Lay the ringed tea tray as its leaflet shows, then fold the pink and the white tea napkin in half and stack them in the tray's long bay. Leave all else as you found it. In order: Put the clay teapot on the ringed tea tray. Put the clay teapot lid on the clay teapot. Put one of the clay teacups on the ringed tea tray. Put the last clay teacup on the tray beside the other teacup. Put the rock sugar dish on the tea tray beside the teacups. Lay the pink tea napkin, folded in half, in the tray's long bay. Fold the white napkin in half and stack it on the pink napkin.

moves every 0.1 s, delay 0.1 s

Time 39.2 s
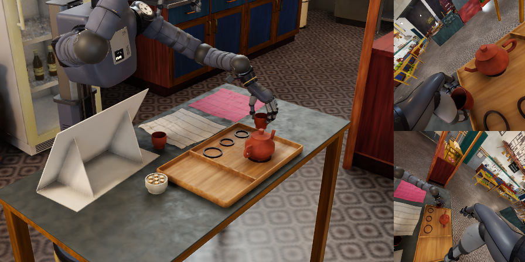C527 R485587623505600502593495537096t515488623i521606624m504606625r487607622l472604602e429601572 L558703673505600496421506561049t515486624i521422625m504422625r487428622l472426609e509671765

L459504506
L474509504
L489513501
L497510500
hold
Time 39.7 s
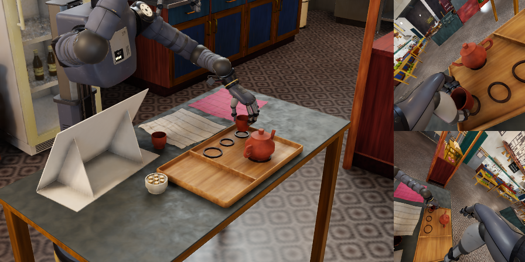C527 R485587623505600502593495537096t515488623i521606624m504606625r487607622l472604602e429601572 L546708675505600496421506562049t515486624i521422625m504422625r487428622l472426609e505674770

hold
hold
hold
L500505500
L499511500
L499514500
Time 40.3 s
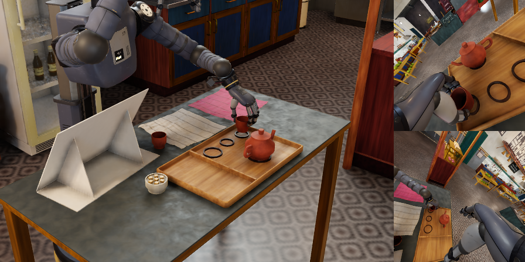C527 R485587623505600502593495537096t515488623i521606624m504606625r487607622l472604602e429601572 L546709675504600496421506562049t515486624i521422625m504422625r487428622l472426609e504675770

L499512500
L500507500
hold
hold
Lt500485498
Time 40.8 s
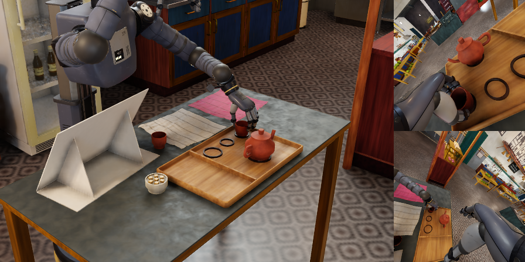C527 R485587623505600502593495537096t515488623i521606624m504606625r487607622l472604602e429601572 L546713675504600496421506562051t515487624i521422625m504421625r487428622l472426609e504676770

Lt500489499i500506499m500504499
Lt500496500i500502500m500501500
Lt500501500i500499500m500499500r500499500l500499500
Lt500502500i500498500m500498500r500497500l500497500
Lt500503500i500497500m500497500r500496500l500496500
Lt500504500i500496500m500496500r500495500l500495500
Lt500511500i500488500m500488500r500482500l500485499
Lt500509500
hold
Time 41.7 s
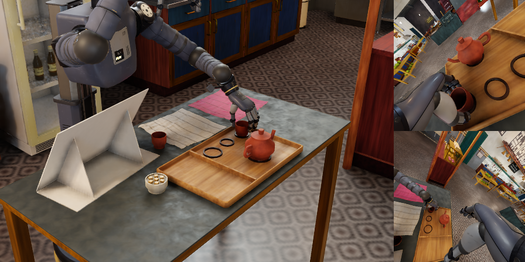C527 R485587623505600502593495537096t515488623i521606624m504606625r487607622l472604602e429601572 L546714675504600496421506562071t515497624i521411626m504411625r487412622l472412609e503676770

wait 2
Ll500499500
hold
Ll500499500
Ll500498499
L500498500
L500491500
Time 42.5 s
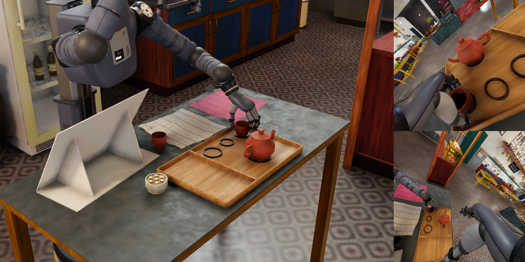C527 R485587623505600502593495537096t515488623i521606624m504606625r487607622l472604602e429601572 L546713675504600496421506562076t515499624i521408625m504408625r487408622l473409608e504676770

L500482500
L499470500
L495464499500501500500t500504500i500496500m500496500r500496500l499494498
L479474495500504500500
L462490490501507501500
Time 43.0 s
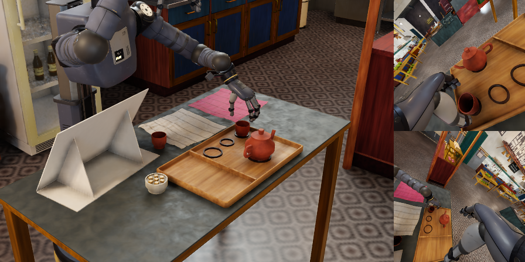C527 R485587623505600502593495537096t515488623i521606624m504606625r487607622l472604602e429601572 L542700674505600496423506564081t514502624i521405625m504405625r487405622l472406607e507672769

L452499488501509501500l500497499e498505496
L449502487501509501500e497506494
L449504487501509501500
L449504487501509501500
L450503487501509501500
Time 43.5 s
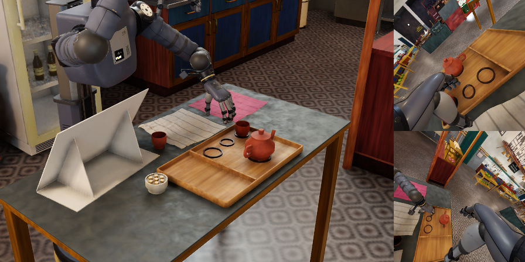C527 R485587623505600502593495537096t515488623i521606624m504606625r487607622l472604602e429600572 L515701668503600497435504575084t514503624i521405625m504404625r487404622l472403606e504677765

L450503487501509501500
L449504487501509501500
L449504488501509501500
L449503488501509501500
L450503487501509501500e493511474
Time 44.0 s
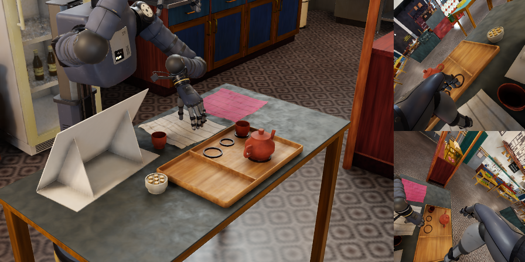C527 R485587623505600502593495537096t515488623i521606624m504606625r487607622l472604602e429600572 L488702661501600499448502585084t514503624i521405625m504404625r487404622l472403606e500684754

L452503487501509501500
L457502489501508501500
L467502492500506501500
L477502495500504500500
L489501498500502500500
